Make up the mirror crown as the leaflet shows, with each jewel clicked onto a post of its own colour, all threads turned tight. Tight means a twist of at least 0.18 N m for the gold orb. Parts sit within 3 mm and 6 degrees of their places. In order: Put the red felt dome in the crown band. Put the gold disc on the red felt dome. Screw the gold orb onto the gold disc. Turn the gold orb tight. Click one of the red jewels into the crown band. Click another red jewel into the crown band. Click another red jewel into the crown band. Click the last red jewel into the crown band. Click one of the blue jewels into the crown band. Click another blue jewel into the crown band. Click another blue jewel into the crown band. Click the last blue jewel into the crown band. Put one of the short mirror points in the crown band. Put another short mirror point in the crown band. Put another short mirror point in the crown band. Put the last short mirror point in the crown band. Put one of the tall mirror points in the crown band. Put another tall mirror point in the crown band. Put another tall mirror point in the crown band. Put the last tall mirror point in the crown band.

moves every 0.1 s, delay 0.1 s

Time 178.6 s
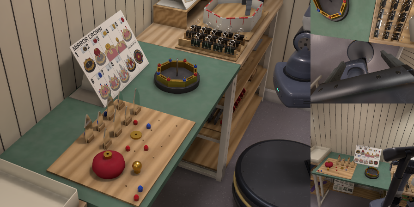C536 R600699710499600501503499600110e673627668

hold
R500497500
R500491500e500491500
R500483500e500482500
R500477501e500478500
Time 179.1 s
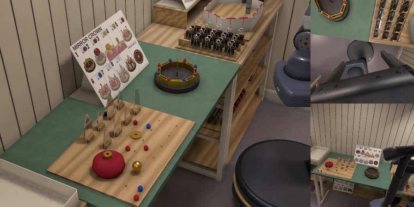C536 R600696710499600501503499600110e673626668

R500474501e500480500
R500477500e500480500
R500480500e500480500
R500483500e500480500
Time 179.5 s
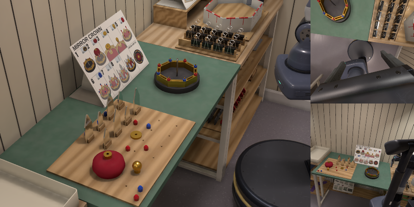C536 R600686710499600501503499600110e673616668

R500489500e499482501
hold
R500500501
hold
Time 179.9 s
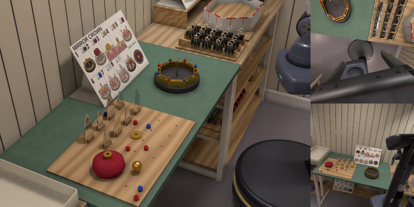C536 R600682710500600501503500600110e673609668

hold
hold
B502503500
B508510501
B517521503
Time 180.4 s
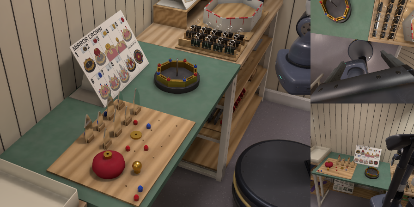C536 R600682710499600500503500600110e673610668

B525531504
R498500497 B531539505
B534544506
B536547506
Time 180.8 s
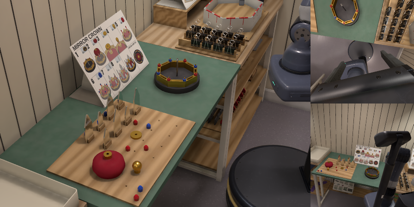C536 R585682691499600500501500600110e659610651

B536546506
B534543505
B527535504
B521527503
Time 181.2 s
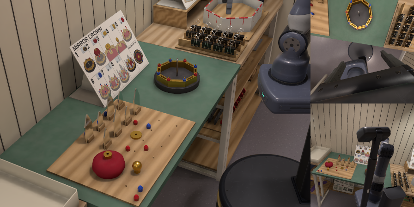C536 R570682671500600501500499600110e644610632

B513516502
B507507501
B510503501
B521506502
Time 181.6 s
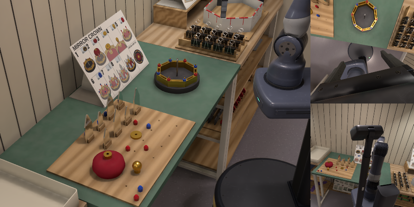C536 R566682667499600501499499600110e639610628

B535510504
B546514505
B554515505
B557516505
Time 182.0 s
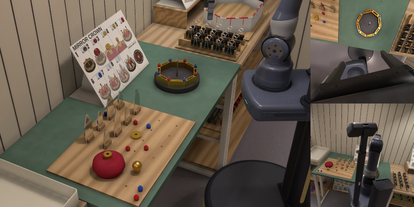C536 R546682660499600501498499600110e620610622

B556516506
B552515505
B545513504
B534510504
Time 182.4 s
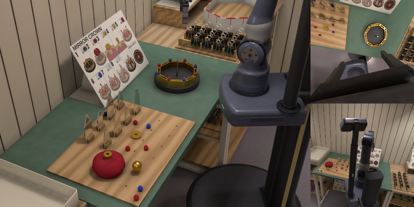C536 R522682652500600501497499600110e598610615

B522506503
B509502501
hold
hold
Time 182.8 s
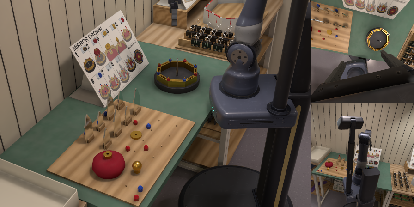C536 R516682649500600501496499600110e592610613

hold
R499500499500500500460
R498502496500500500460
R495505490500500500460
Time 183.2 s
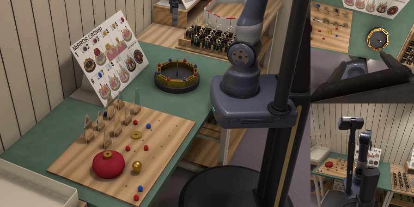C536 R517682649499600501496499600100e592610613

R490511481500500500464
R485516472
R480519464
R478521459
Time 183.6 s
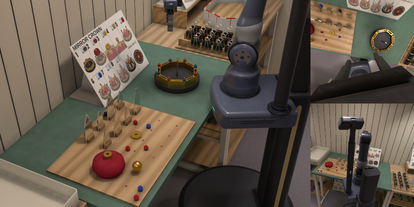C536 R510689637500600501496499600060e589609616

R477523457
R476523456
R476523456
R476524456
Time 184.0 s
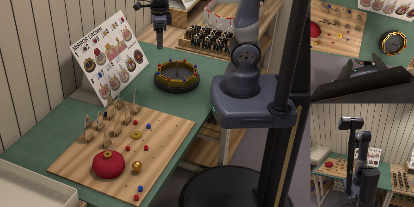C536 R499699617500600501496499600060e578609617

R477523457499500500500
R477523456
R476523456
R476523456
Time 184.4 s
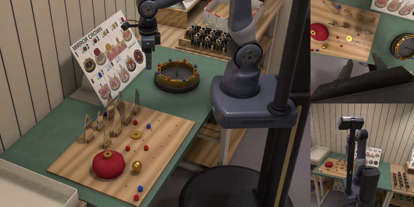C536 R490709600500600501496499600060e567611614

R476523456
R476523457
R476523457
R476522457
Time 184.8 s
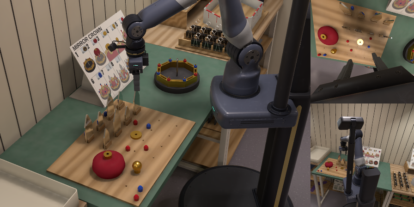C536 R478720579500600501496499600060e547618603

R476523456
R477523457
R477523457
R476522457
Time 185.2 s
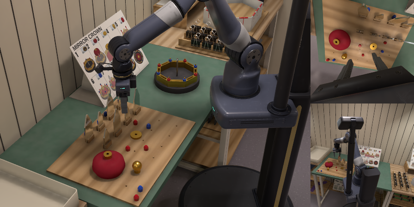C536 R469729561500600500496500600060e536626594

R476523458
R478525459
R481528465
R485528473
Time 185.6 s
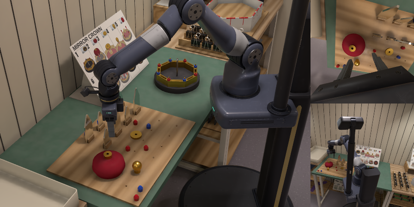C536 R459741543500600500496500600060e525641582

R490524484
R495519494
R499514499
R501511501500500500500
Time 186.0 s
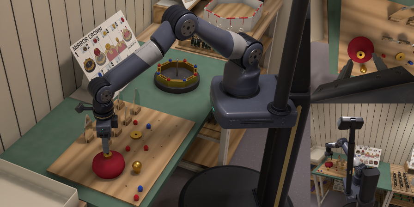C536 R455751536500600500496500600060e519652576

R501505501
R500501501
hold
hold
hold
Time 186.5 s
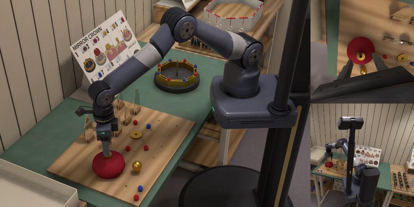C536 R455753536500600500496500600060e518653575

hold
R502498502
hold
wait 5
R501502500500500500484
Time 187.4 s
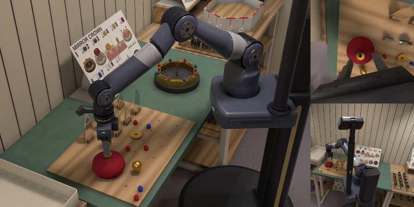C536 R455753537500600500496500600060e518653575

R501507498
R501512497
R501514497
R501512498
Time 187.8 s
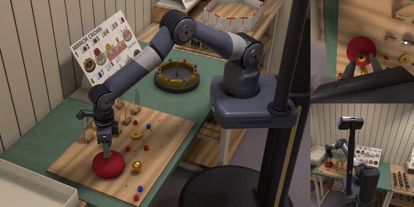C536 R455758535501600500496500600044e517656574

R501508500
R501504501
hold
hold
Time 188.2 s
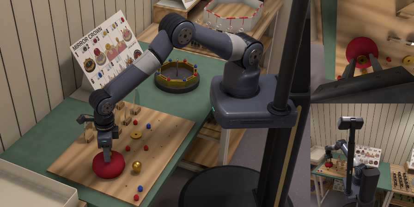C536 R455761535500600500496500600044e516658573

R501498501500500500460
R501498501500500500460
R501499501499500500461
hold
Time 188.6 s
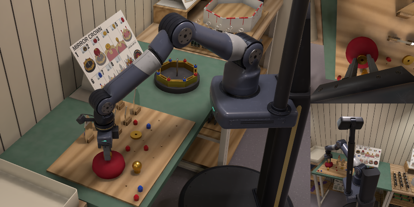C536 R455761535501600500496500600030e517657573

hold
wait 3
R501494501
R501487502
R503475507
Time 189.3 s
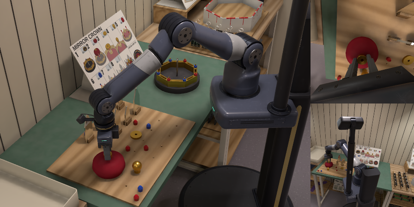C536 R456760535501600500496500600029e517657574

R507466513
R511461523
R514461532
R517462538
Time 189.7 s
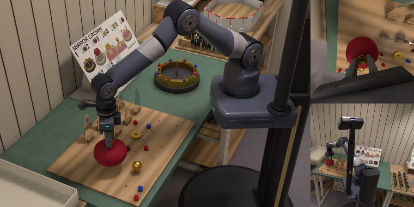C536 R458747540500600499496501600029e522646579

R519464541
R519469542501500500500
R520472543
R521476546
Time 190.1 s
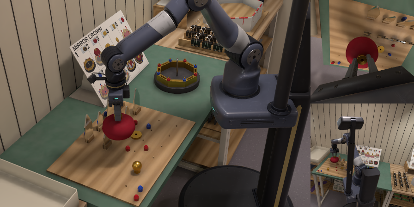C536 R466732557500600500496500600029e532631590

R522481549
R523487550
R523493550
R523496551
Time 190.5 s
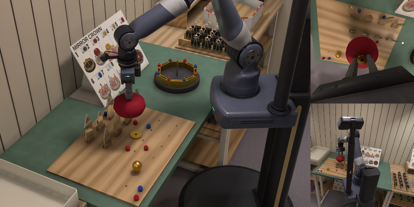C536 R475723578500600500496500600029e543620602

R523497551
R523497551
R523497551
R522497550
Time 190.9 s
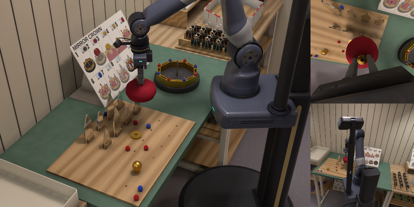C536 R485722600500600500496500600029e554615612

R522497549500500500500
R523497550
R523497550
R522497550
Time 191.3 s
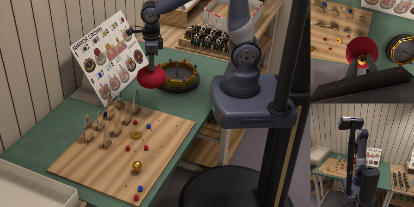C536 R496721622500600499496501600029e564612618

R522497551
R522497551
R522498551
R522497551
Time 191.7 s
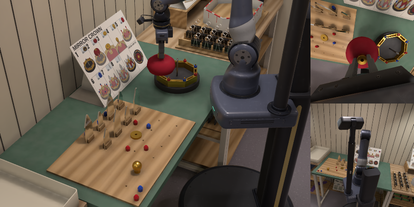C536 R507720647500600499496501600029e571610623

R522497551
R522498550
R521499550
R520504547
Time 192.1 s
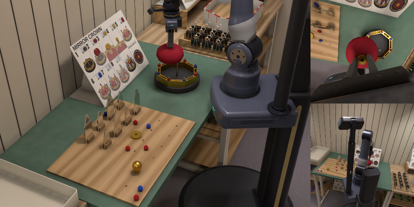C536 R516719666500600500496500600029e571611626

R517510541
R510515527
R505517513
R501515505500500500500
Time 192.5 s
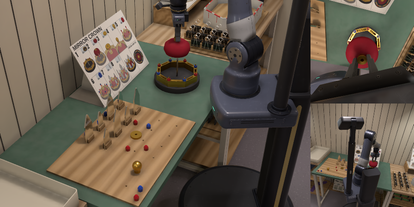C536 R523723683500600500496500600029e569612634

R500511501
R500506500
R500501500
hold
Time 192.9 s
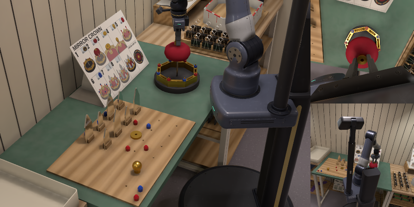C536 R524728684500600500496500600029e566613637

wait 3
R500500499
R499500499
hold
R500500500
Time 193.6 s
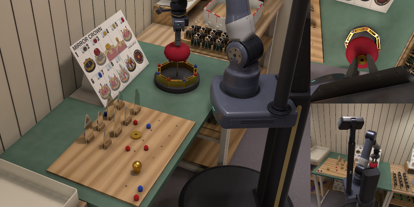C536 R523728684500600500496500600029e566613637

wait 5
R501503501
R502507502
R502508502
R501508501501500500500
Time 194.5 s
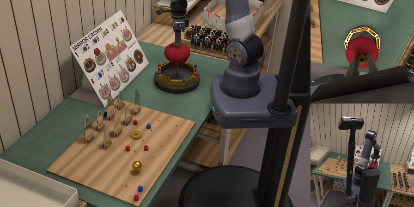C536 R524730684500600500496500600029e565614638

R500508501
R500509500
R500513500
R501519500
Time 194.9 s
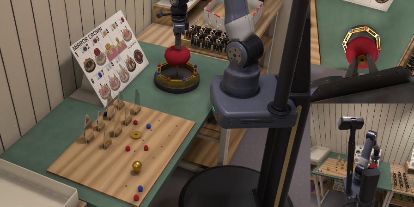C536 R524734685500600501496499600029e563615640

R500524500
R500527500
R500528500
R500526500
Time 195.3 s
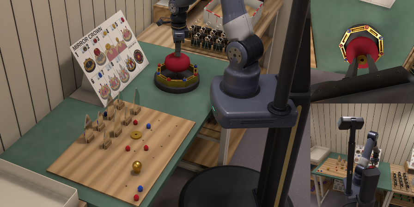C536 R524745685500600500496500600029e556619648

R500521500
R501516500
R501511500
R500508500
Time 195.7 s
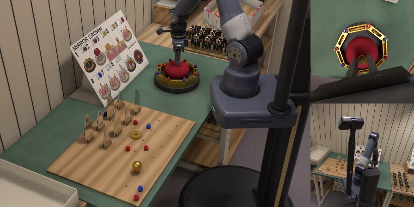C536 R524754684500600501496499600029e553622652

R500505500
hold
hold
R501503501499500500515
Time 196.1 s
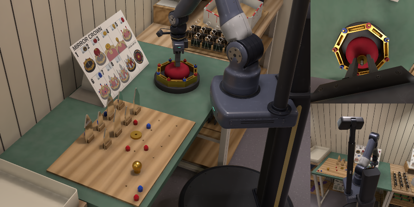C536 R524755684500600501496499600029e552623653

hold
hold
hold
R500499499
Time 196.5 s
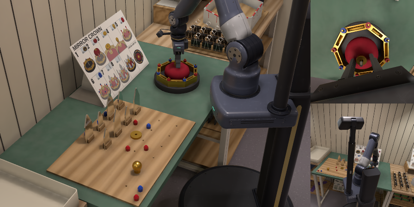C536 R524756685500600500496500600044e551624654

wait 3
R500494500
R500487499
R499478495
R496473489
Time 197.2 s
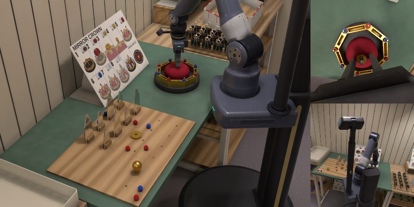C536 R524753685500600500496500600044e553622652

R491475478
R486483466500500500518
R482494457
R480502454
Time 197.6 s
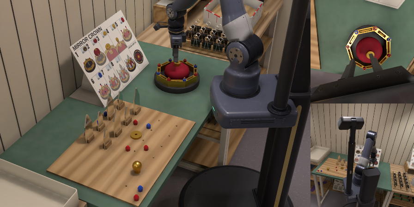C536 R520743675500600500496500600044e557617641

R479506452
R480508452
R480508452
R480508451
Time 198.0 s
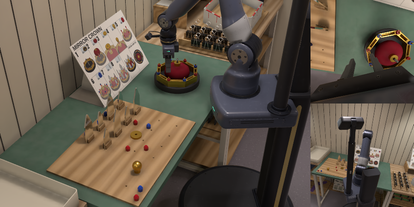C536 R509746652500600501496499600055e551617631

R479508452
R479508452
R479508451500500500500
R479508451
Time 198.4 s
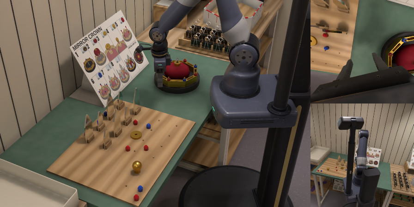C536 R500749630500600501496499600062e543619622

R479508451
R479508451
R479508451
R479508452
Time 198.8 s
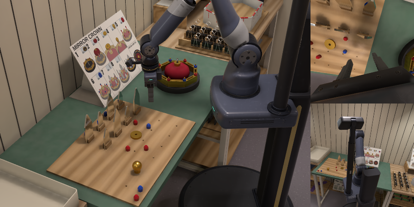C536 R492752611501600501496499600062e537622613

R479509453
R480512454
R483516460
R486520468
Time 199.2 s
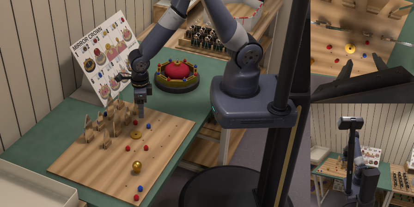C536 R483756590500600501496499600062e530629602

R491519482
R497516493
R500513499
R500511500
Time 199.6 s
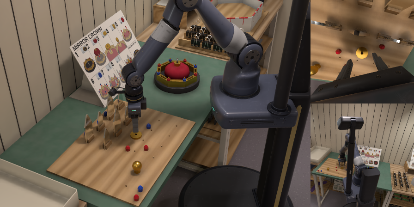C536 R478765581501600501496499600062e523637595

R500506501
hold
hold
hold
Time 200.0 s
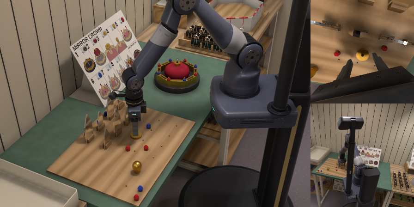C536 R478768581500600500496500600062e522638595

hold
R501499501
hold
R501499501
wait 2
R501504501
R502509501
R501513501
